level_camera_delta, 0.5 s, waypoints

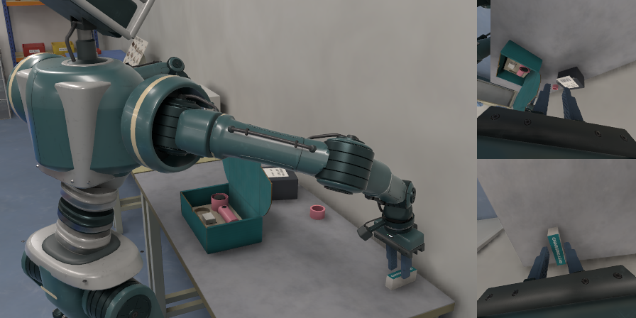R 376 659 965, 15 98 8, -48 1 88, 30. L -126 473 1565, 47 79 -39, 64 0 77, 24. Base. Camera 706, 0 36 93, 100 1 0

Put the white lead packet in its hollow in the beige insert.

R500518500500500500491 L500500500 B500500500
